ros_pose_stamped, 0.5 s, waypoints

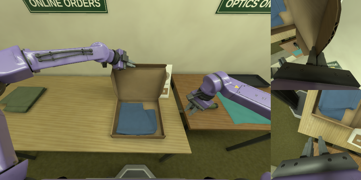R 409 -297 253, -8 16 -98, 88 48 0, 20. L 630 18 405, 46 -65 -61, 79 -1 61, 7. Base. Head 0 48. Camera 128 0 742, 67 0 -74, 0 -100 0
right_pose: {position: {x: 0.4094, y: -0.2970, z: 0.2534}, orientation: {x: -0.508, y: -0.857, z: -0.047, w: 0.077}}
right_gripper: {position: 0.0200}
left_pose: {position: {x: 0.6299, y: 0.0183, z: 0.4047}, orientation: {x: 0.711, y: 0.545, z: -0.015, w: 0.444}}
left_gripper: {position: 0.0072}
base: {forward: 0.0000, left: 0.0000, turn_left: 0.000}
head: {pan: 0.002, tilt: 0.839}

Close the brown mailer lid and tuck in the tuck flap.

right_pose: {position: {x: 0.4110, y: -0.2974, z: 0.2535}, orientation: {x: -0.508, y: -0.857, z: -0.047, w: 0.077}}
left_pose: {position: {x: 0.6239, y: 0.0183, z: 0.3927}, orientation: {x: 0.706, y: 0.465, z: 0.094, w: 0.525}}
left_gripper: {position: 0.0056}
base: {forward: 0.0001, left: 0.0000, turn_left: 0.000}
head: {pan: 0.012, tilt: 0.841}
